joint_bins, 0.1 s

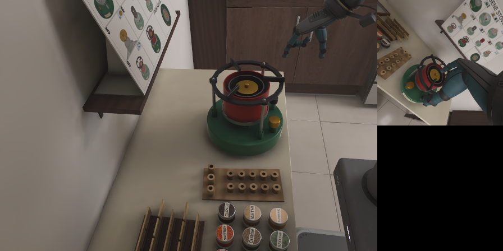R joints -5 -29 -41 107 3 65 -38, 311 -199 333, 1 0 -100, 100 1 1, 52, tips 13 -4 104, 13 83 105, 5 36 62. Torso joints 498. Base. Camera 451 492 775, 17 -68 -71, -98 -16 -9

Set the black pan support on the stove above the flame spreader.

done
